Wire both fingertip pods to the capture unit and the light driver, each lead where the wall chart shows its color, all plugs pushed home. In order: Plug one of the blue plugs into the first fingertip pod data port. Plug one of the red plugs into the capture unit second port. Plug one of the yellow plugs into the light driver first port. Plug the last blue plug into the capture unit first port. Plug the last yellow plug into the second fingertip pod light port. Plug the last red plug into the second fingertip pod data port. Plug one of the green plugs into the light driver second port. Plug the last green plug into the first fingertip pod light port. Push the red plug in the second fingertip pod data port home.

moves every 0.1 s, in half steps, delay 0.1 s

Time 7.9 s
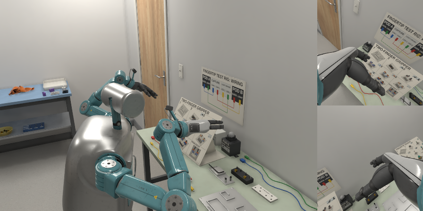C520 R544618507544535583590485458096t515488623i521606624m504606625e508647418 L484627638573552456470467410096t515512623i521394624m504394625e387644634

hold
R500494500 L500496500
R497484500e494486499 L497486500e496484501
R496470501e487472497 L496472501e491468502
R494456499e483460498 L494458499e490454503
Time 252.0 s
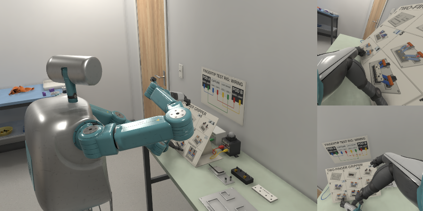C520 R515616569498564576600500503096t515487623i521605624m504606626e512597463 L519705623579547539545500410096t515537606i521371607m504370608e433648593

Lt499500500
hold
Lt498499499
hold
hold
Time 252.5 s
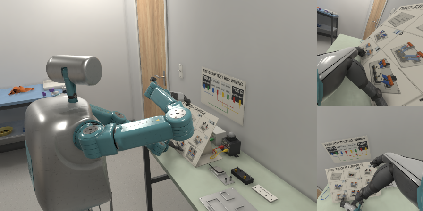C520 R515616569498564576600500503096t515487623i521605624m504606626e512597463 L519705623579547539545500410096t513537605i521371607m504370608e433648593

Lt502500501
L500502500500500500500m499500500
hold
hold
hold
Lm501500500
hold
hold
Lt501499500
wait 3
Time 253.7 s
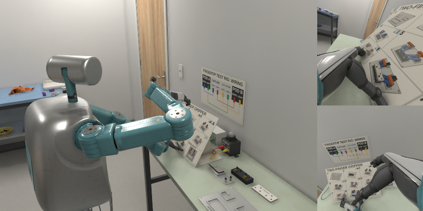C520 R515616569498564576600500503096t515487623i521605624m504606626e512597463 L519705623579547539545500410096t516536606i521371607m504369608e433648593

Lm500501500
L497498500
L484492500
L467486501
L444476502m500499500
L425466500t499500500e462466580
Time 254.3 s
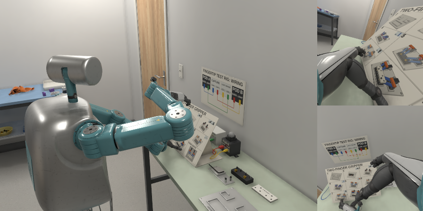C520 R515616569498564577600500503096t515487623i521605624m504606626e512597463 L514703623579547539545500410096t516536606i521371607m504370608e428646603

L412462500e458458578
L409462500e461454569
L412464500e462456557
L423468501
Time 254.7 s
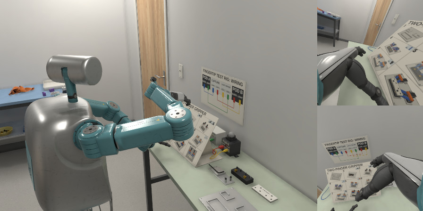C520 R515616569498564577600500503096t515487623i521605624m504606626e512597463 L495695623579547539544500410096t515536606i521371607m504369608e420636618

L443476500
L464484501
L484492500
L496498501
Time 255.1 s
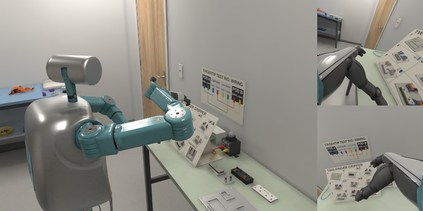C520 R515616569498564576600500503096t515487623i521605624m504606626e512597463 L484690623579547539544500410096t515536606i521371607m504369608e415633623

hold
hold
hold
hold
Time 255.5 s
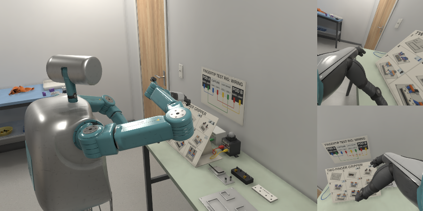C520 R515616569498564576600500503096t515487623i521605624m504606626e512597463 L484690623579547539545500410096t515536606i521371607m504369608e415634623

hold
hold
hold
hold
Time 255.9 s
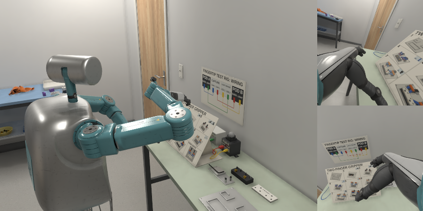C520 R515616569498564576600500503096t515487623i521605624m504606626e512597463 L484690623579547539545500410096t515536606i521371607m504369608e415634623

done
